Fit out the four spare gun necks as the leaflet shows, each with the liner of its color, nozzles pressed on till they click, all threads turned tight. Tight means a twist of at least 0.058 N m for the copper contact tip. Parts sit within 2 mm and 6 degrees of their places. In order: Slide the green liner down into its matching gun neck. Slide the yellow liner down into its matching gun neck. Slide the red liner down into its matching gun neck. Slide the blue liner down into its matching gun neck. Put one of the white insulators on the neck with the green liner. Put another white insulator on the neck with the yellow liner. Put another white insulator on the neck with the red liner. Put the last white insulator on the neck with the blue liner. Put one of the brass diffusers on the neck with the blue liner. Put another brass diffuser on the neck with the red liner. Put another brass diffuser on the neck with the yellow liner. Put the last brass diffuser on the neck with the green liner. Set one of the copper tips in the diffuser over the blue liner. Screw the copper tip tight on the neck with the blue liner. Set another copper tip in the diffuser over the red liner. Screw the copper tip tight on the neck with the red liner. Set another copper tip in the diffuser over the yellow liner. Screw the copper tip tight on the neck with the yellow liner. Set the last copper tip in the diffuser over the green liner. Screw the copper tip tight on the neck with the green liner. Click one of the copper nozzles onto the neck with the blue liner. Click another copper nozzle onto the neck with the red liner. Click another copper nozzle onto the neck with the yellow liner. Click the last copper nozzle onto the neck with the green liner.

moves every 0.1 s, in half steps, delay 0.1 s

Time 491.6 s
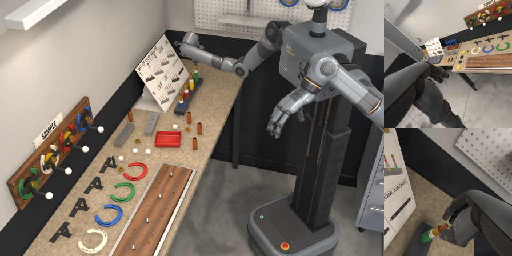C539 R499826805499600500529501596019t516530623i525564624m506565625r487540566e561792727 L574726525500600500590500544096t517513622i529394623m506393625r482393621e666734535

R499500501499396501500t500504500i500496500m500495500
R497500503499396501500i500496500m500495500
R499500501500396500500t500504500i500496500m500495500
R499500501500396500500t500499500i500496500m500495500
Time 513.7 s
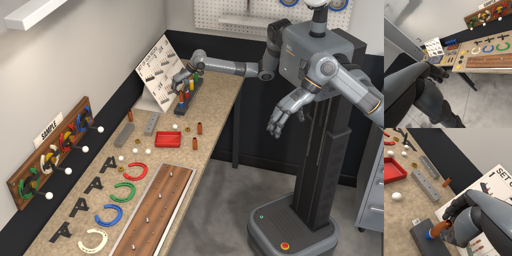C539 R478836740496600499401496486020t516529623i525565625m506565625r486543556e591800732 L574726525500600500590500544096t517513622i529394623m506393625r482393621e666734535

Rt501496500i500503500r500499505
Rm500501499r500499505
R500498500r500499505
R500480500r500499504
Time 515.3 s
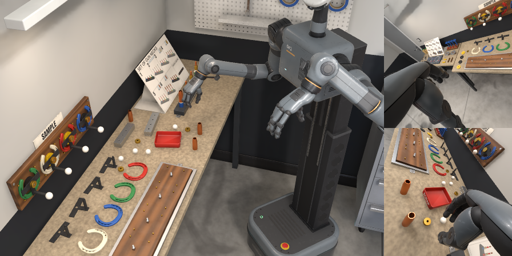C539 R496830703499600500418499442031t517523623i526571625m506570624r487540566e601801731 L574726525500600500590500544096t517513622i529394623m506393625r482393621e666734535

R528526442499472499500
R517530467501478499500
R506532487501486499500
R500522497499492499500
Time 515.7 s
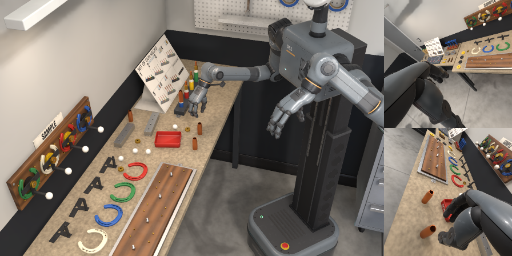C539 R502835690500600500431500428031t517523623i526571625m506570624r487540566e602801731 L574726525500600500590500544096t517513622i529394623m506393625r482393621e666734535

hold
hold
hold
R501516496
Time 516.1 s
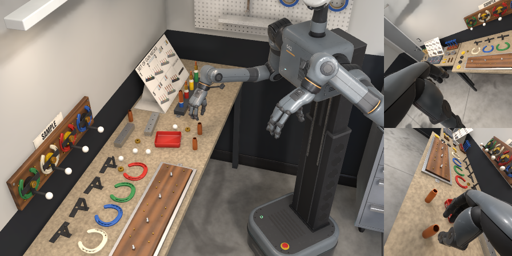C539 R502838690501600500434500425031t517523623i526571625m506570624r487540566e601801732 L574726525500600500590500544096t517513622i529394623m506393625r482393621e666734535

R502534491
R503544494
R501548499e508504485
R501542499
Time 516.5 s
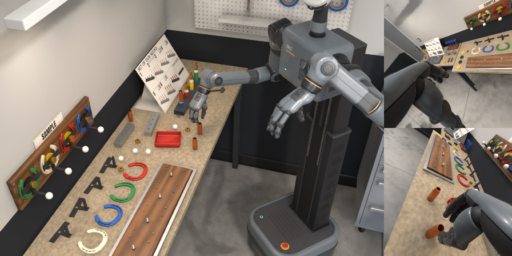C539 R502844688501600500433500425031t517523623i526571625m506570624r487540566e602801731 L574726525500600500590500544096t517513622i529394623m506393625r482393621e666734535

R500532500t500502500i500496500m500498500
R500518500t500504500i499494500m500496500
R500508500t500504500i499494499m500496500
Rt500504500i499494499m500496500
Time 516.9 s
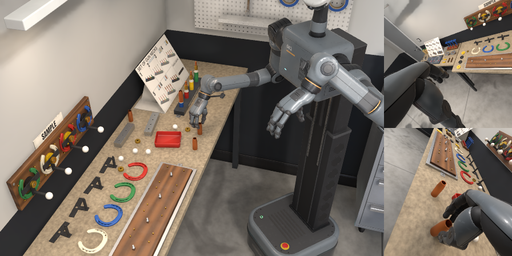C539 R502852688501600500433500425027t517525623i525567625m506568624r487540566e603802729 L574726525500600500590500544096t517513622i529394623m506393625r482393621e666734535

Rt500503500i500495500m500496500
Rt500503500m500496500
Rt500498500i500502500m500495500
Rm500495500
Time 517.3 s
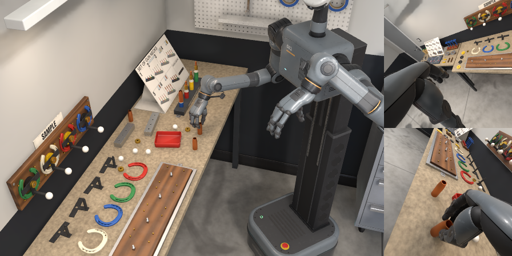C539 R502852688501600500433500425019t517528623i525562625m506563624r487540566e603802729 L574726525500600500590500544096t517513622i529394623m506393625r482393621e666734535

Rt500499500m500495500
Rt501507499i500496499m500499499
Rt501512498i499493499m500498498r500500497
hold
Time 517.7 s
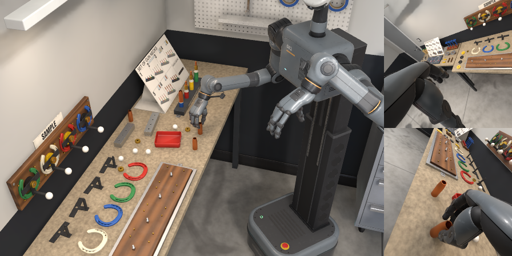C539 R502852688501600500433500425018t517527624i525564624m506559625r487540566e603802729 L574726525500600500590500544096t517513622i529394623m506393625r482393621e666734535

Ri500495499m500496498r500500497
R500496500t501512497i499493498m500494497r500500497
R500480503500506500500t501513496m500493497r500500497
R498460509500512500500t501514496i499492498m500492497r500500497
